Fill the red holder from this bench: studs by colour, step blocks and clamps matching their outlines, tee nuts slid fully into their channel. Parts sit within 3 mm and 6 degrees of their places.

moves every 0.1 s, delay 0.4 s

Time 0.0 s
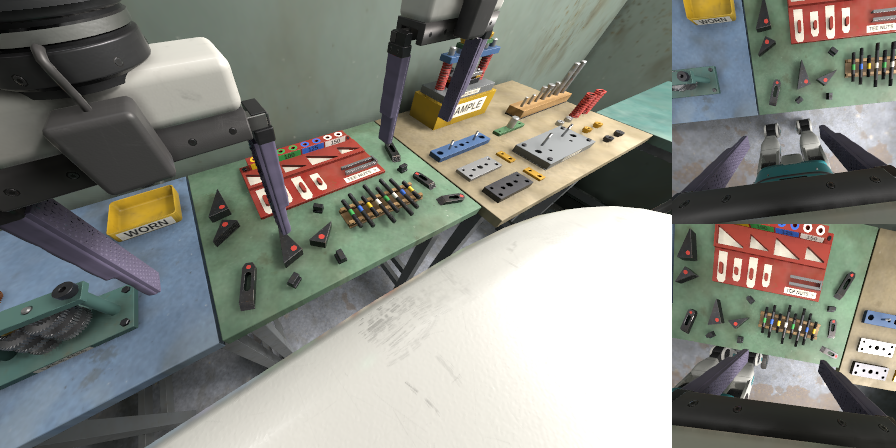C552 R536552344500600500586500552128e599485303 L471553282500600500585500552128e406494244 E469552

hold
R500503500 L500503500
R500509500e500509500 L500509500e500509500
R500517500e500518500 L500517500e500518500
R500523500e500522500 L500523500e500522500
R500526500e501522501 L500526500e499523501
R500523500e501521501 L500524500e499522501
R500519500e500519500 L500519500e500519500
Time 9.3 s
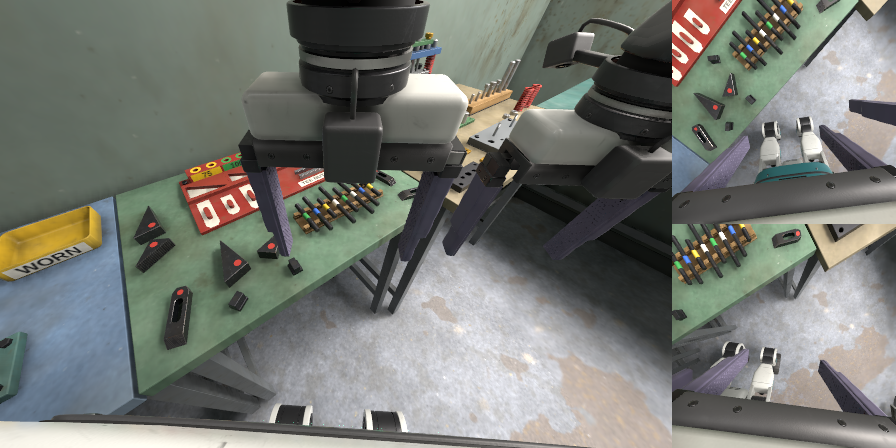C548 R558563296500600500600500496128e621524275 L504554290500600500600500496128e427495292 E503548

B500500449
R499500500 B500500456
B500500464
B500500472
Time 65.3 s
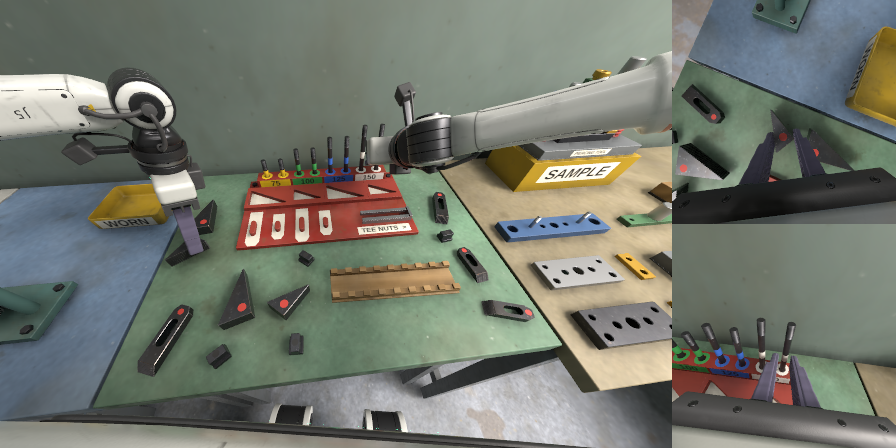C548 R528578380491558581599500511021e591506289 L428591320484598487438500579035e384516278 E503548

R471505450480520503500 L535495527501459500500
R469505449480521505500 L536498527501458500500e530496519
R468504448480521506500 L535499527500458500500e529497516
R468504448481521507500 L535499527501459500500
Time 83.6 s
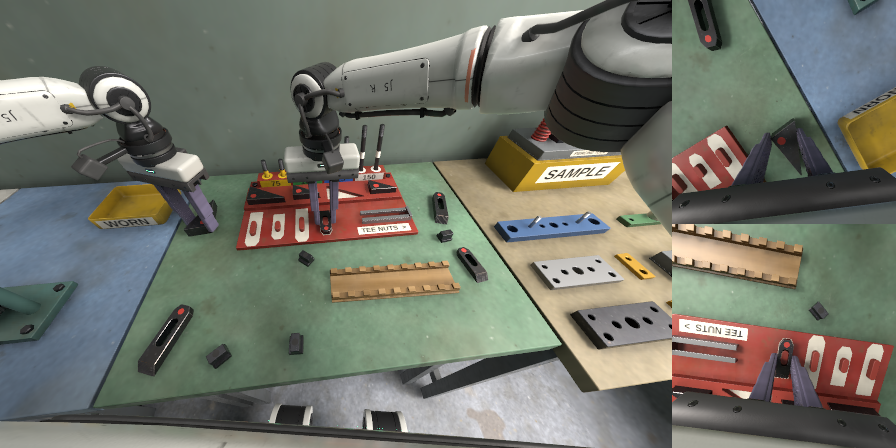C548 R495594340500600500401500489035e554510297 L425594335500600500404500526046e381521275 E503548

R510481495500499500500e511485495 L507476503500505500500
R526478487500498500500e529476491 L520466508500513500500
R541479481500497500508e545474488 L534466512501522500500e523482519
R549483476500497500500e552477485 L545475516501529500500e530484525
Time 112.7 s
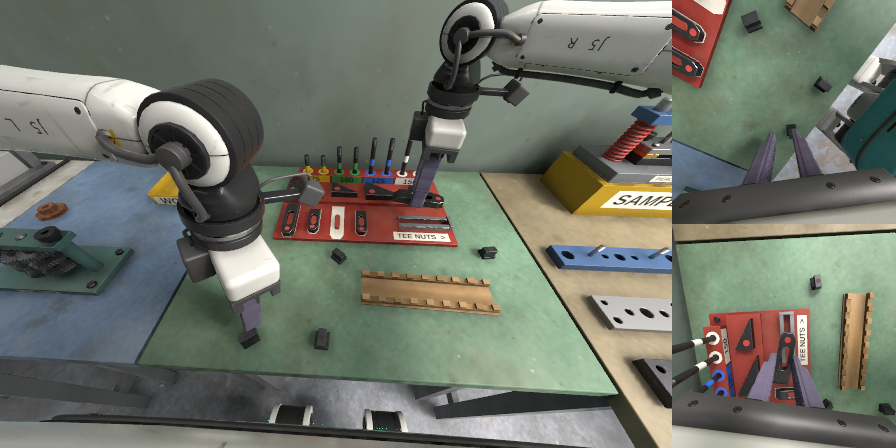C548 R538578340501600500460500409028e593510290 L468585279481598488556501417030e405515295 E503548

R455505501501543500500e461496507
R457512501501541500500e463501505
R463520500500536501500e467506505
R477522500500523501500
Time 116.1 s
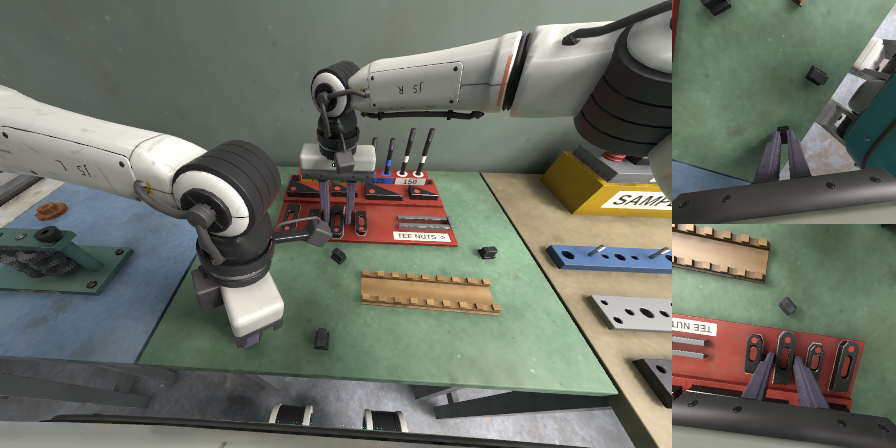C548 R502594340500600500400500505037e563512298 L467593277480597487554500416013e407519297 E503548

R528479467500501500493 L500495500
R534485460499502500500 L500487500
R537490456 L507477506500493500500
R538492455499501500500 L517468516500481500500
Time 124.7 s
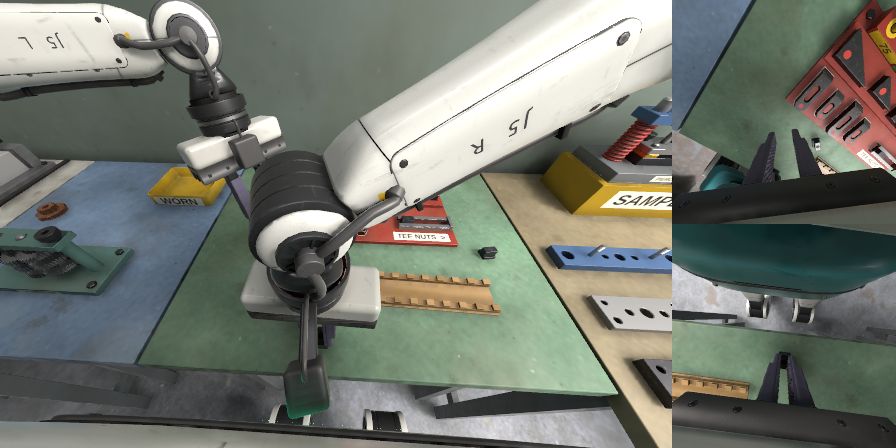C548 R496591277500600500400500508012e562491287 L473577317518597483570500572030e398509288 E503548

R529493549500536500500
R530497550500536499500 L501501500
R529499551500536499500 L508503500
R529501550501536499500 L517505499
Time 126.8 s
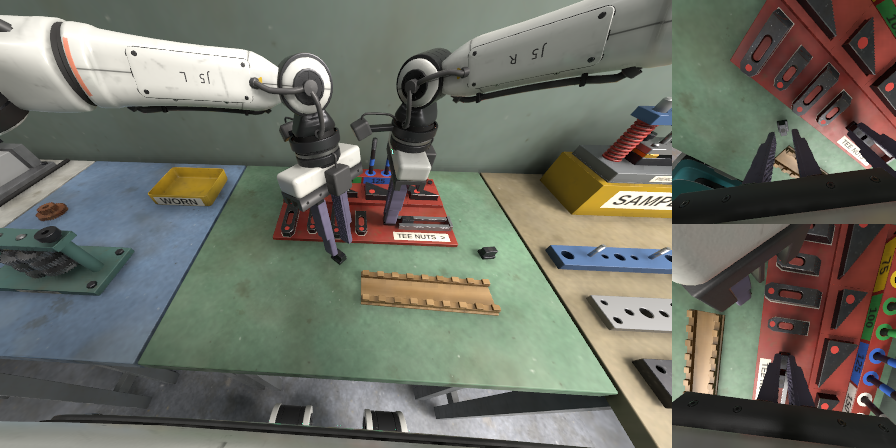C548 R531590338499600500504500600012e582496288 L503587316518597483570500572030e422511300 E503548

R516501499e516506497 L500505500500499500471
R516500499
R514500499 L500501500
R508500499
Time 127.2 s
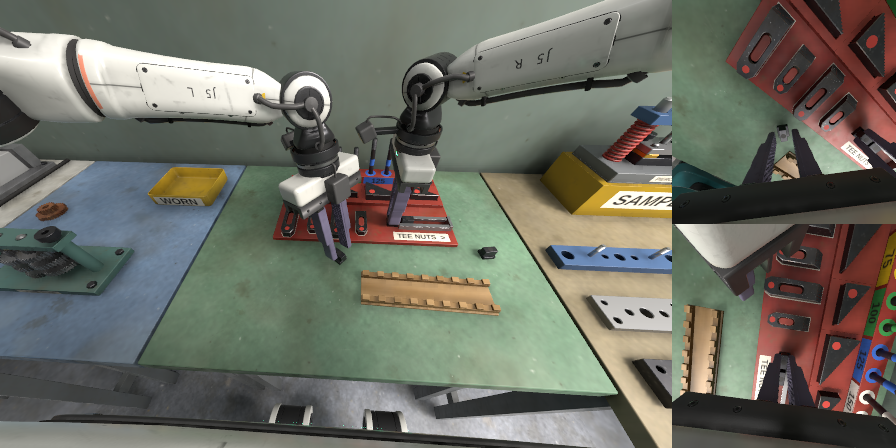C548 R534591338499600500504500600012e584497288 L503592316518597483570500572030e422513301 E503548

hold
R500500500
hold
hold
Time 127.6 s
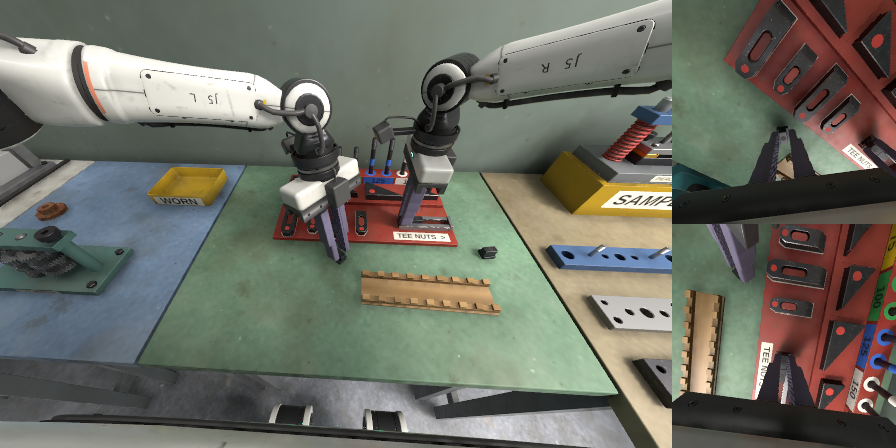C548 R541591338499600500504500600012e590499286 L503593316518597483569500572013e422514301 E503548

hold
R500500500500500500510
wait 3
R501495500 L500497500
R504487499 L500490500
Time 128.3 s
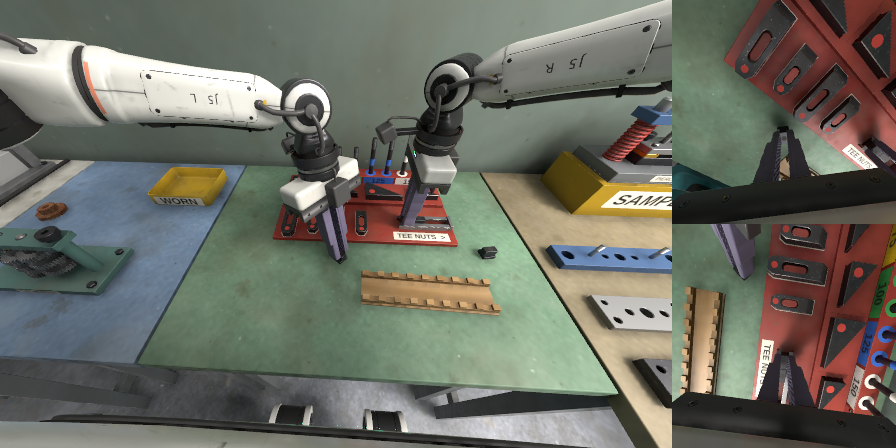C548 R541591337499600500504500600012e590499286 L503593316518597483569500572013e422514301 E503548

R515483493500499500500 L504478503500497500500
R533483483500497500500e535500480 L512468509500492500500e509483497
R548488476500495500507e548505472 L523468516500485500500e520482498
R555495473500495500500e552514467 L535478525500476500500
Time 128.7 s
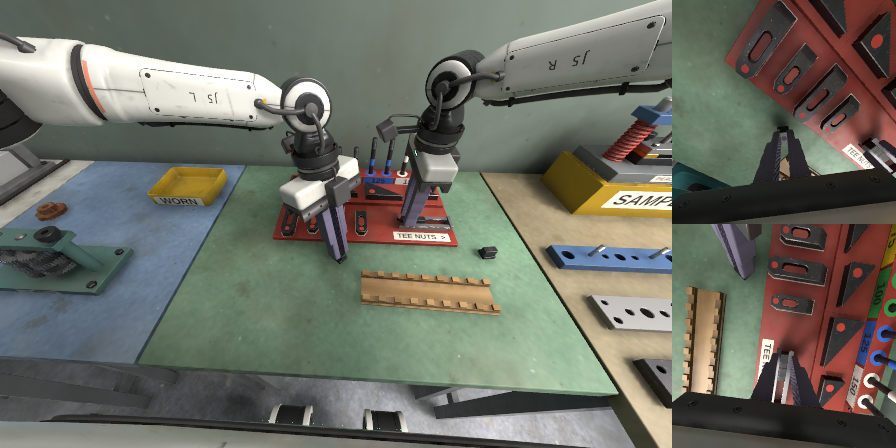C548 R542588337499600500504500600022e591498285 L503591316518597483569500572013e422513301 E503548

R554501472499495499500e549521466 L541491531500471500500
R552505474499495499500e544526465 L543500532501470500500
R543507479499496499500e533523470 L539509530501472499500
R528509485499497499500e519515481 L532520525501476499500
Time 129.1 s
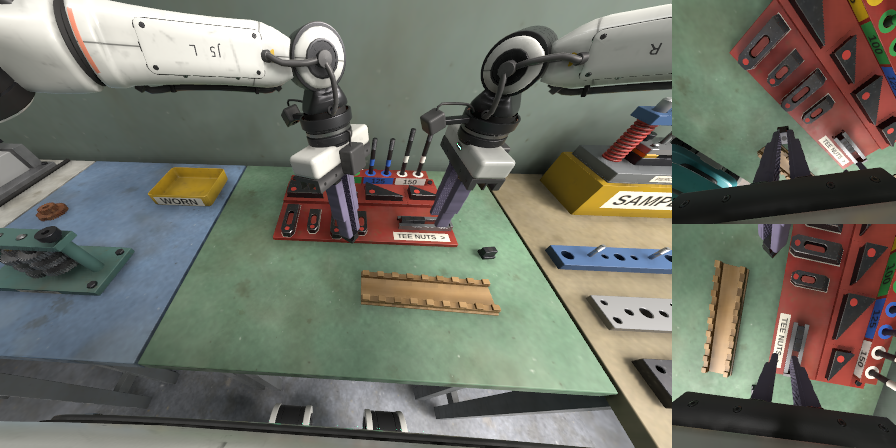C548 R560583328499600501498499600022e610500273 L512579323521597487550501586013e430507301 E503548

R513508493e508507492 L521525517501484499500
R505504498e503502497 L509522509501493499500
L502515503501498500500
R500500500500500500500
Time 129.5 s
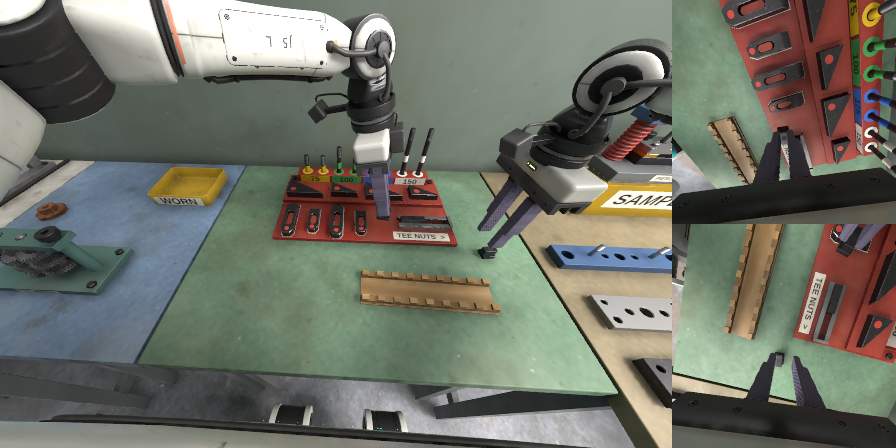C548 R578586319500600501492499600029e625509261 L529582336524597496511501599013e447509302 E503548

L500501499500500500500
hold
hold
hold
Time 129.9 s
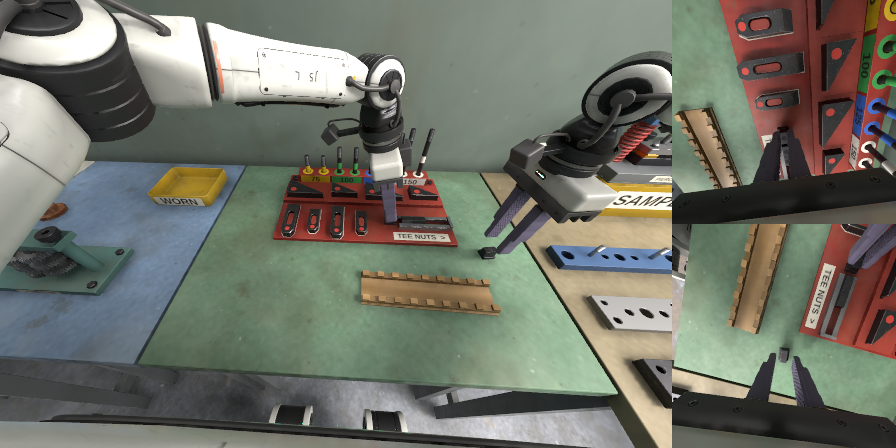C548 R580587318500600500492500600029e626510260 L531589338525597499505500600013e450512303 E503548

R499506500500499500500 L502502500
R499511500 L504503501
R500513500 L506503500
R500512500 L508502499
R500508500e501507502 L513500499
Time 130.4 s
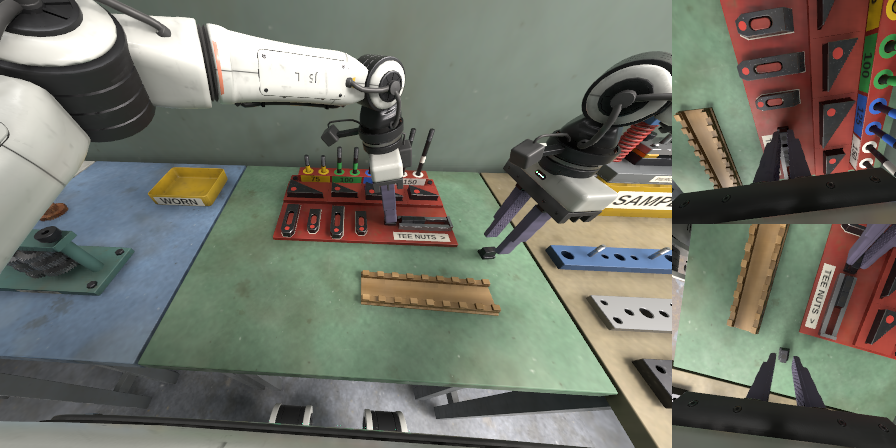C548 R580587318500600500492500600029e626510260 L531589338525597499505500600013e450512303 E503548

R500504500500500500471e502510502 L516499499
R500502500e502506500 L517499499
R500502500 L514500500
L508500500
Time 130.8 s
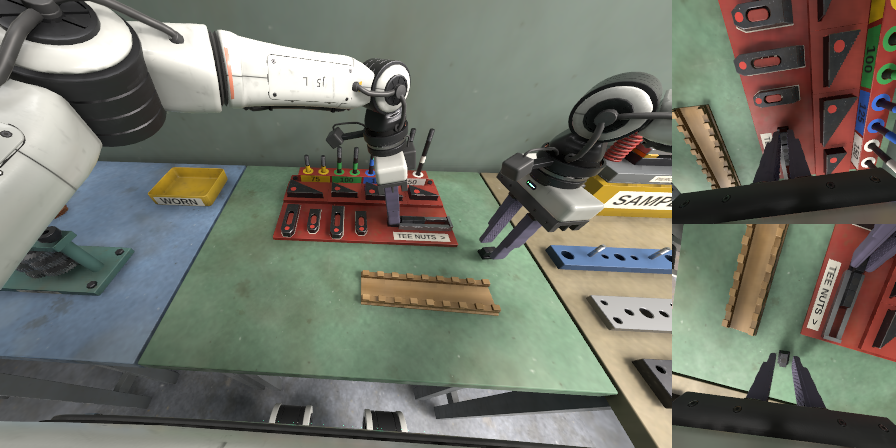C548 R579593318500600500491500600029e626513261 L535590338525597499505500600013e454513302 E503548

hold
hold
hold
hold
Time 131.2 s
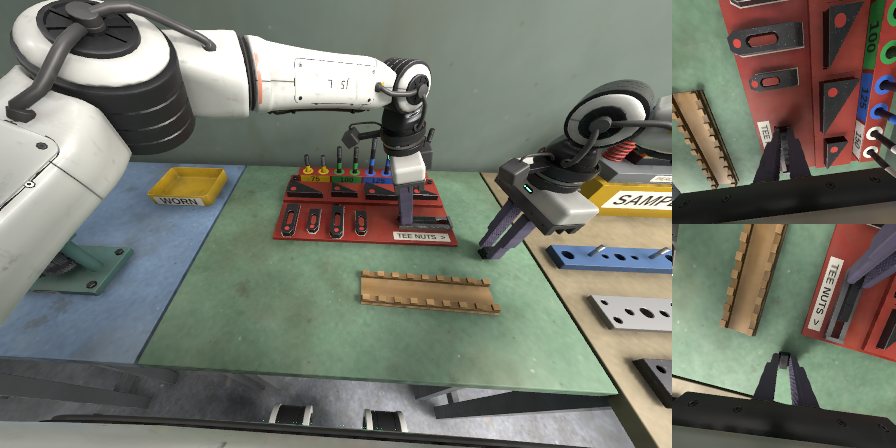C548 R579594318500600500491500600013e627514261 L541590338524597499505500600013e460515302 E503548

hold
hold
L500500500500500500510
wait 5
R500499500 L499498500
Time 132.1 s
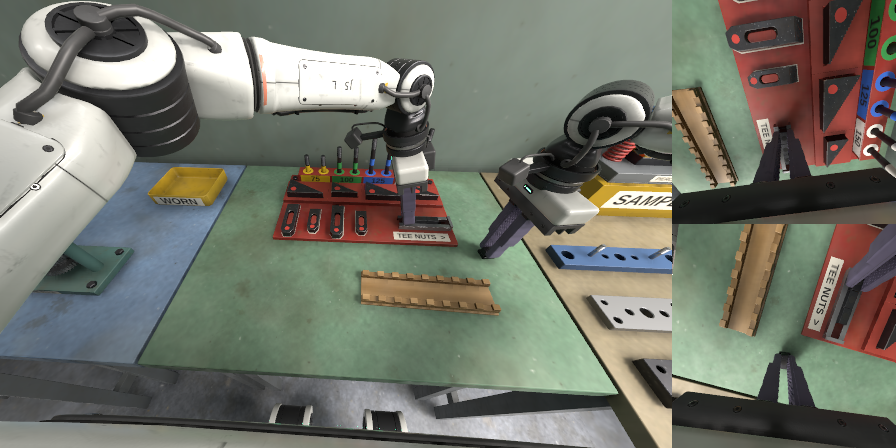C548 R579594318500600500491500600012e627514261 L541590338525597499505500600013e460515302 E503548

R500492500 L497491500
R500482500 L491484499
R499467501 L475477498
R496454502 L458474496500500500538
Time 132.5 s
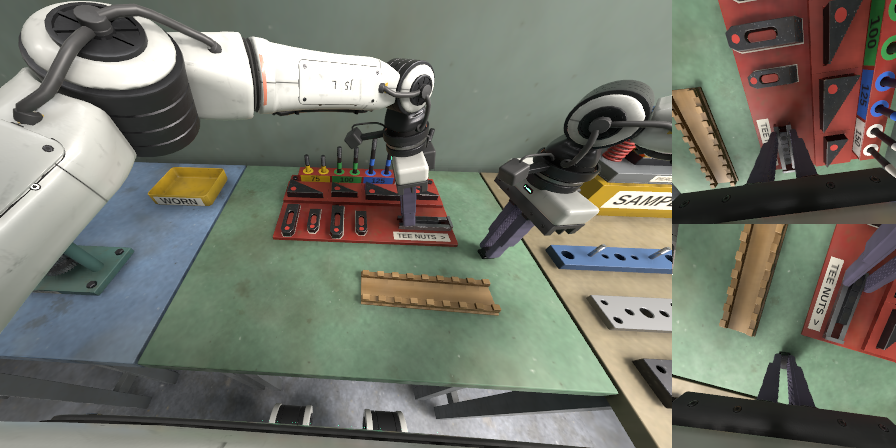C548 R579594318500600500491500600012e627514261 L541590338525597499505500600023e460514302 E503548

R488449504 L446475495
R479452508500502500500e482475512 L441479494
R464471515500503500500e473476523 L439482494
R451490520500504500500e465481533 L438484494e445489484
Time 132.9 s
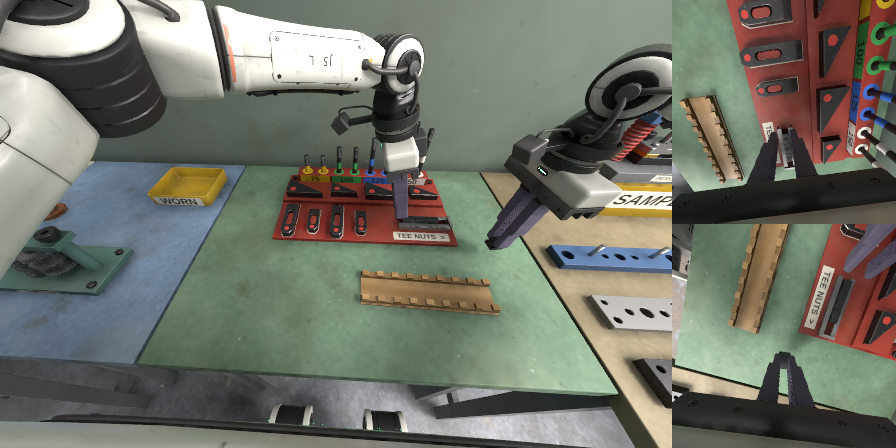C548 R579580319500600500491500600012e626510260 L530581337525597499504499600023e448508301 E503548

R445500523500505500500 L437486494e447493481
R445500523500505500500 L438486494e449497479
R445500523501504500500 L440486494e453500477
R447503522501504501500 L444487494e459502477
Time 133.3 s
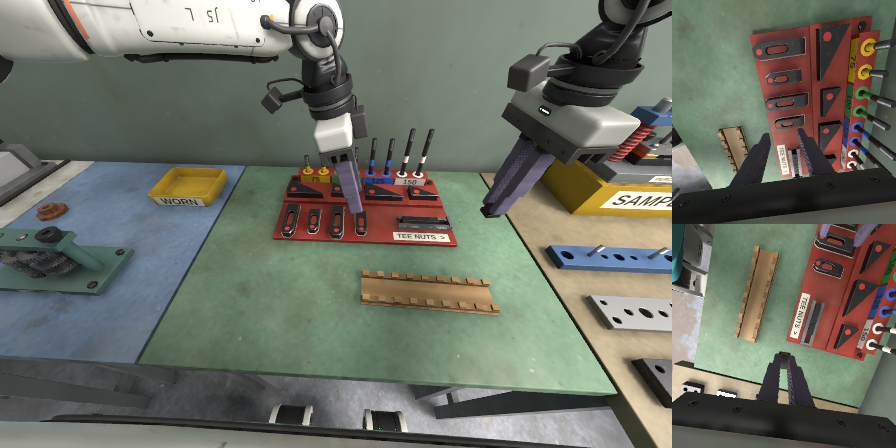C548 R564567325500600500495500600012e614501269 L504572334525597500504499600061e422501296 E503548

R458518517501504501500 L458491495e471503482
R471534512 L474495497
R485543507500501501500 L488498499
R494543504500501501500
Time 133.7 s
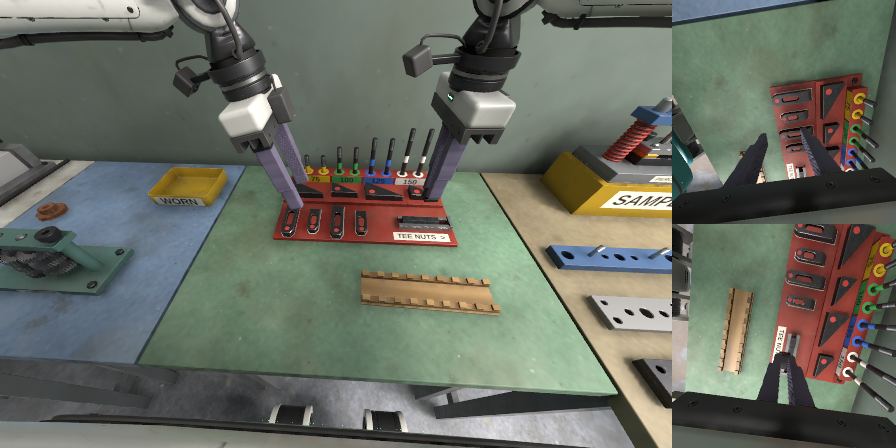C548 R540567334501600499502501600012e594498283 L478566331526597500504499600061e401501286 E503548

R499534501
R500522500 L500500500
R501510500
hold
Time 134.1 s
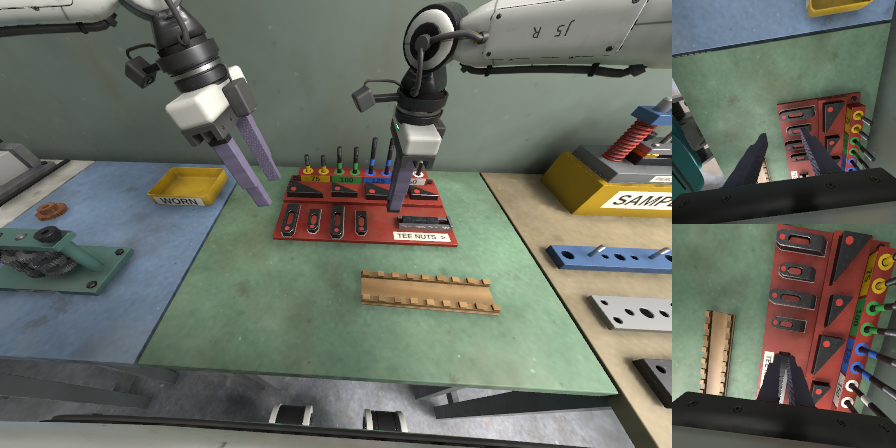C548 R531584338500600499505501600012e588504290 L471565330525597499505500600061e397502283 E503548

hold
hold
R502502500
R503504500
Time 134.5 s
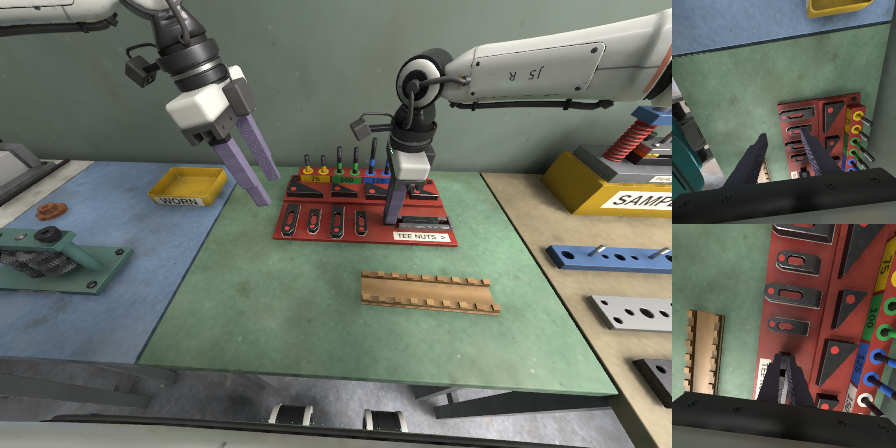C548 R531590338500600500505500600012e588507291 L471565330525597499505500600061e397502283 E503548

R506503499
R509501499
R513500499
R516500499
R516500499
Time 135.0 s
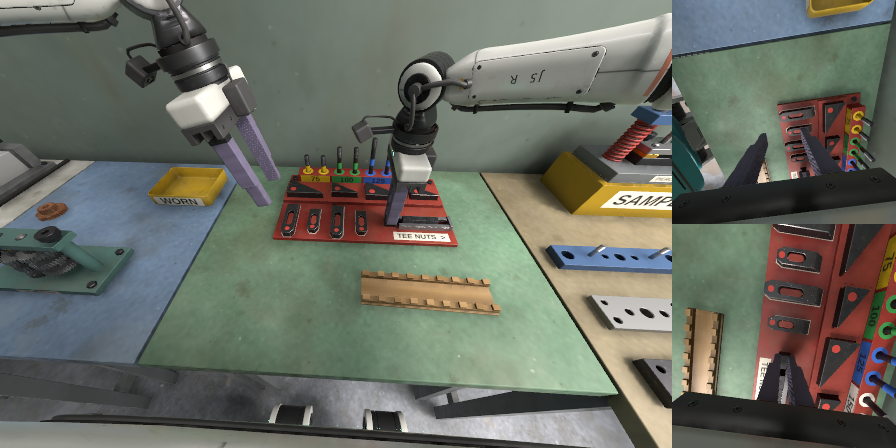C548 R532591338500600500505500600012e588507291 L471565330525597499505500600061e397502283 E503548

R514500499
R508500500
R503500500
hold
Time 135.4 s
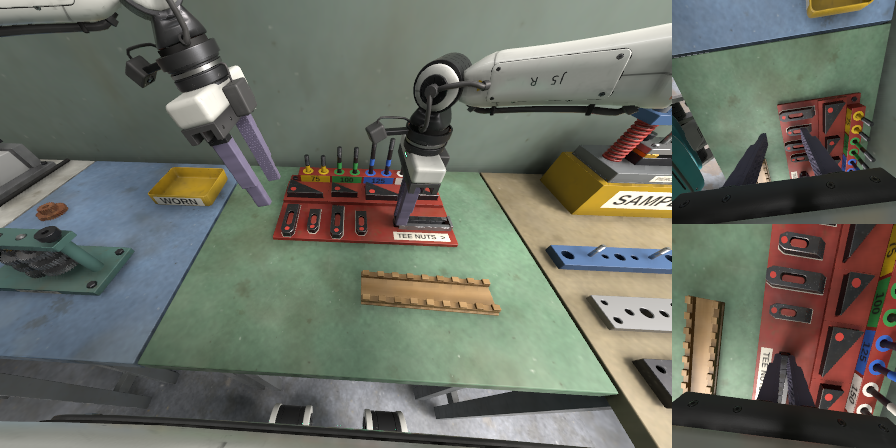C548 R539591337499600500505500600012e594507289 L471565330525597499505500600061e397502283 E503548

hold
R500500500500500500510
hold
hold
hold
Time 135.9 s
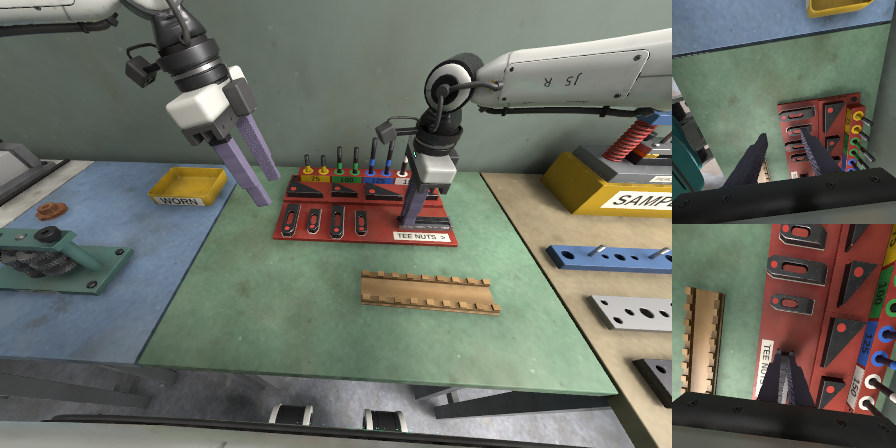C548 R541591337500600500505500600012e595508288 L471565330525597499505500600061e397502283 E503548

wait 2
R500496500
R501488499
R506476495
R513463488
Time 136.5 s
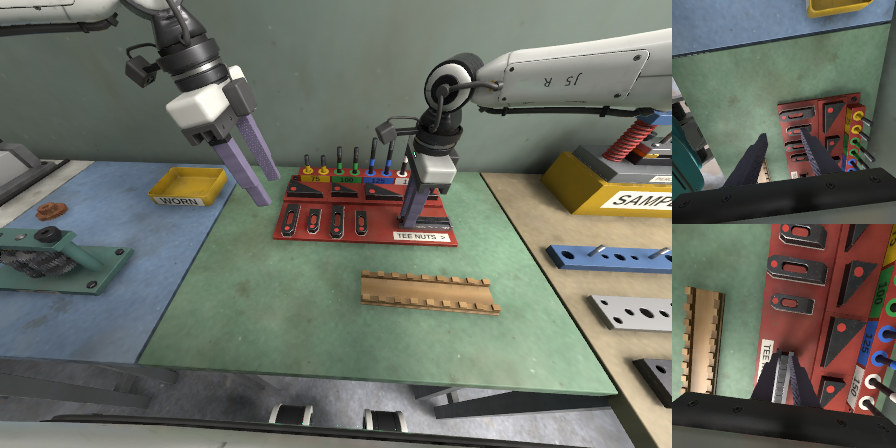C548 R541591337500600500505500600022e595508288 L471565330525597499505500600061e397502283 E503548

R519456483500500500538
R523457480
R522466482
R516477486e511490484
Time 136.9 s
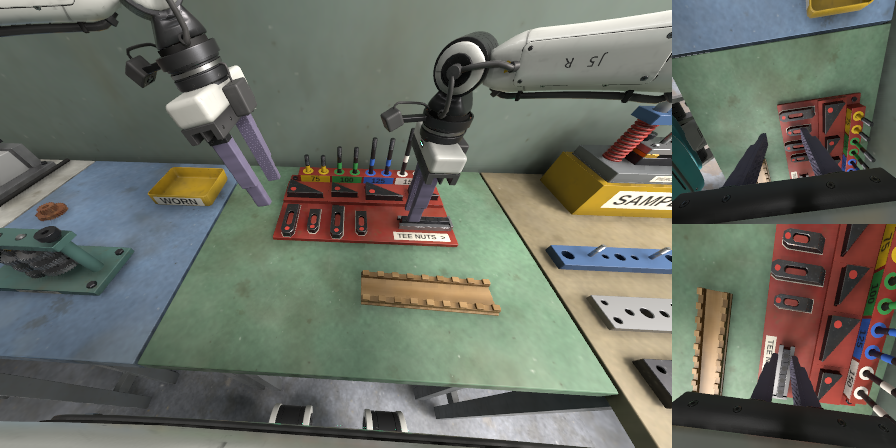C548 R544581335500600500505500600022e599503284 L471565330525597499505500600061e397502283 E503548

R509487492
hold
R501500500
hold
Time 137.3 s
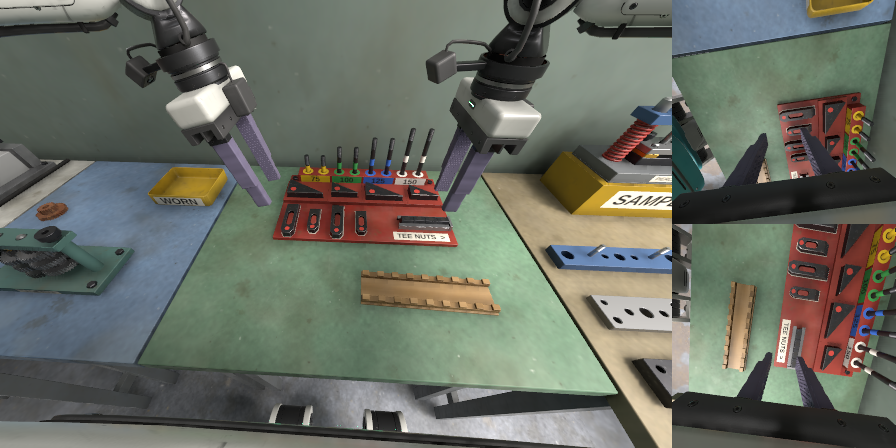C548 R553566327499600501504500600061e607498275 L471565330525597499505500600061e397502283 E503548

hold
hold
R500500500
hold
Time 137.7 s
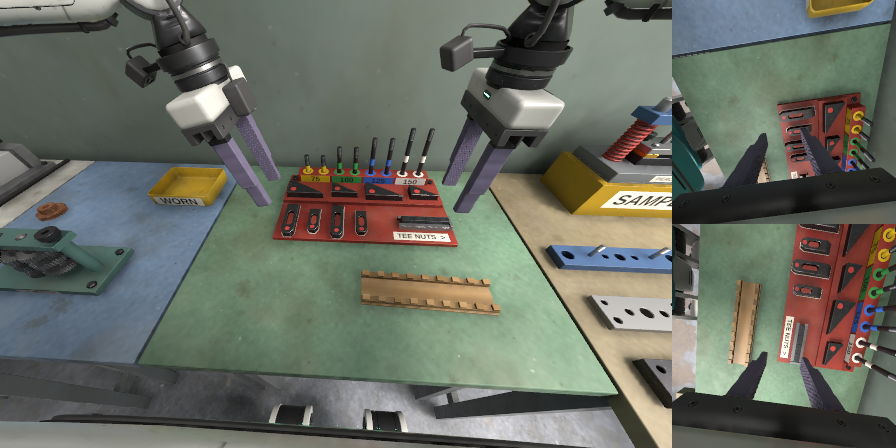C548 R553565327500600500505500600060e607497274 L471565330525597499505500600061e397502283 E503548

hold
hold
hold
hold
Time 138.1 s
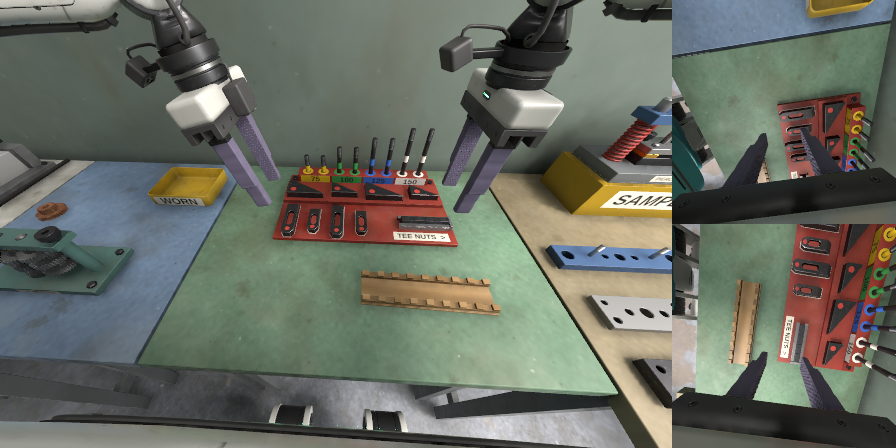C548 R554565327500600500505500600060e607497274 L471565330525597499505500600061e397502283 E503548

hold
hold
hold
hold
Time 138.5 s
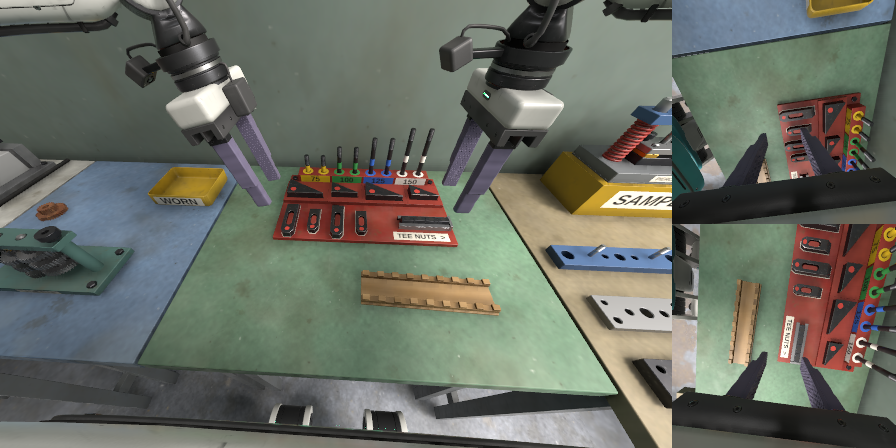C548 R554565327500600500505500600060e607497274 L471565330525597499505500600061e397502283 E503548

done
